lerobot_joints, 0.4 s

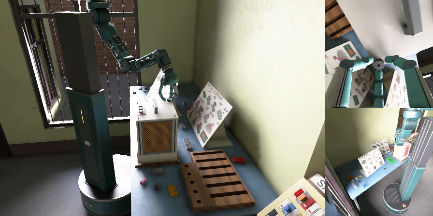R joints 95 34 83 -7 -78 -171, 15 -536 1058, -1 0 -100, 27 96 0, 34, tips 0 -25 152, 22 13 152, -22 13 152. Torso joints 828. Base. Camera -977 -1102 1565, 76 47 -44, 52 -85 -1
{"j1.pos": 95.5, "j2.pos": 34.2, "j3.pos": 83.2, "j4.pos": -6.8, "j5.pos": -77.7, "j6.pos": -171.0, "grip.pos": 23, "thumb_x.pos": 0.0, "thumb_y.pos": -24.8, "thumb_z.pos": 152.2, "index_x.pos": 21.9, "index_y.pos": 12.6, "index_z.pos": 152.3, "middle_x.pos": -21.8, "middle_y.pos": 12.6, "middle_z.pos": 152.4, "t1.pos": 828.0, "forward.pos": 0.0, "left.pos": 0.0, "turn_left.pos": 0.0}

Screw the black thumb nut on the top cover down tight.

{"j1.pos": 95.4, "j2.pos": 34.1, "j3.pos": 83.3, "j4.pos": -7.2, "j5.pos": -77.9, "j6.pos": -170.5, "grip.pos": 17, "thumb_x.pos": 0.0, "thumb_y.pos": -20.8, "thumb_z.pos": 152.2, "index_x.pos": 17.9, "index_y.pos": 10.6, "index_z.pos": 152.3, "middle_x.pos": -17.8, "middle_y.pos": 10.6, "middle_z.pos": 152.4, "t1.pos": 828.0, "forward.pos": 0.3, "left.pos": 0.0, "turn_left.pos": 0.0}
